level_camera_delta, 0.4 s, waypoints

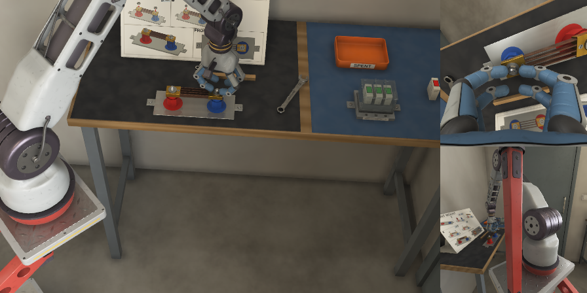R 31 1186 1138, 0 100 0, -93 0 36, 16, tips 19 -16 130, 18 16 130, -18 16 130, -18 -16 130. Base. Camera 2095, 2 78 62, 100 -3 0

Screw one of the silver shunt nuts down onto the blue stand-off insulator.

R495500501500465500488t500506497i500489496m500489496r500510496 B500500500
